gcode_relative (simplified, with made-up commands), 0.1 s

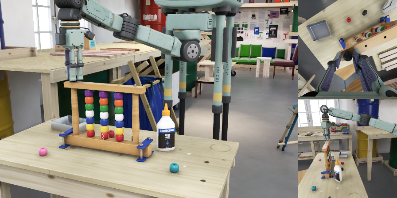R 876 -178 254, -1 0 -100, 41 91 -1, 34. Camera 1731 499 414, -88 -41 -23, -42 91 0

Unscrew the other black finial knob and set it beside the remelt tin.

G91 G1 X0.0 Y0.0 Z0.0 A-0.2 B-0.1 C-13.0 S33.8
